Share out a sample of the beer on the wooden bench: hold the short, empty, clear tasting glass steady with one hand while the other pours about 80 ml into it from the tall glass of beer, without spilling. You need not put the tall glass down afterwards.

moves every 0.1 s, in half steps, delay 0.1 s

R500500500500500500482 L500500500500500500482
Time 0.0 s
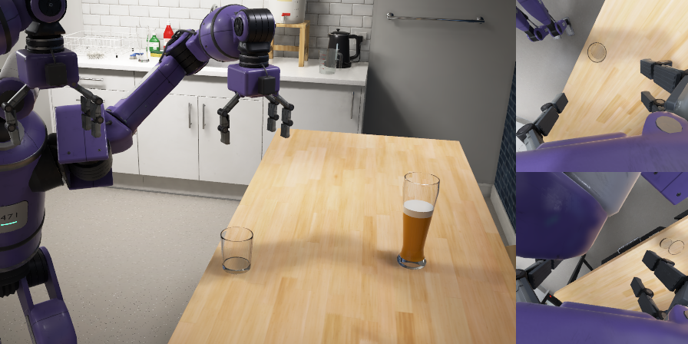C522 R409597522499600500584500555128e345561474 L502612572500600500584500555128e460576641

R507504498499498498500 L505504497499498498500
R516508494497494495500 L515510492497496495500
R534518489494486492500 L532522482495492488500
R557530483489478487500 L551534475491486479500
R567538484487472482500 L562542472489482474500
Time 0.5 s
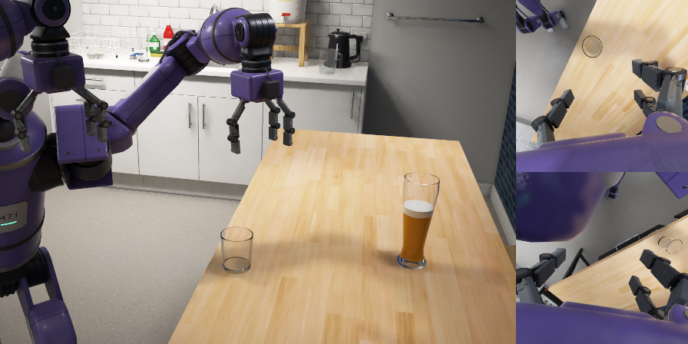C522 R414600521504600497579498561115e347562473 L507615570507600497581496559110e461577641

R567538492487470480500e523518492 L563542474489480474500
R560538501490470478500e519518493 L560540478489480474500
R556538508491470479500e520522489 L559538482489480474500
R555540512493470479500e520526487 L560538486491480474500
R553540517495470480500e518526487 L562538488491480474500
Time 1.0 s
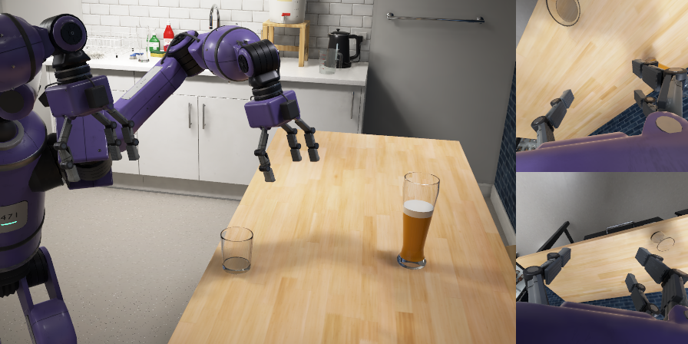C522 R431611520524597491558493581110e354568471 L524626564531595492566485574110e461577641

R550542523495470480500 L560540494490478476500
R546540528498470479500 L558538500489478474500
R543542531498468479500 L557538504491478474500
R540542534498468479500 L557536506491478474500
R541544539500470479500 L557536510491478474500
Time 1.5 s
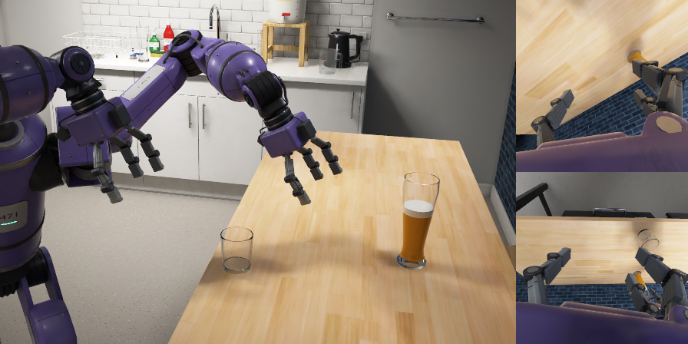C522 R444623527543590497531488594110e360576467 L540637563553585493545479587110e462576639

R540544541500470479500 L557536518491478474500
R537544544500470479500e523538492 L556534522493480475500
R534546547500470477500e521540491 L555534526493480473500
R534548549500470477500 L555534532491480473500
R535550552502470478500 L556536537490482470500
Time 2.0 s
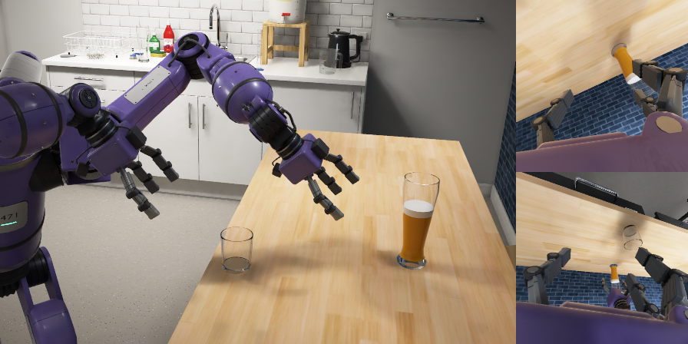C522 R455635539559580511500486599110e367587464 L555647568572569499522478595110e465577636

R535552554502470478500 L555534541490486470500
R535554554502470478500 L552534544488488470500
R532556555500470477500 L551532548486492469500
R533558557501472475500 L548532549486496469500
R535562558501472475500 L544530548485500471500
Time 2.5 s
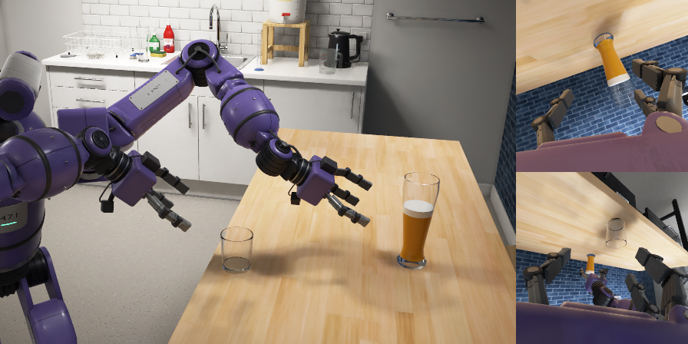C522 R464649553569566530470488595110e376604463 L570656580588547501507485599110e469582635

R538568557501472475500 L540528543484504470500
R538570550500476477500 L535522539483508472500
R537568540497480480500 L527520531486510477500
R529554529498484485500 L519514522490508485500
R518536516499490489500 L511508513493504490500
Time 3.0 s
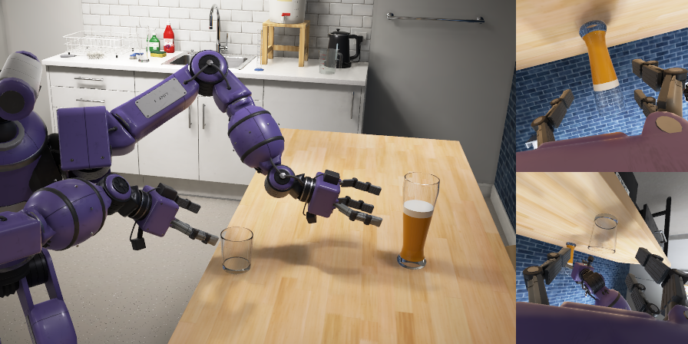C522 R474667567572552545448498585110e385626467 L579663590596524491510498599110e473589636

R509520505 L506502508495502495500
hold
hold
R502502501 L502500501
R512508508 L515504498
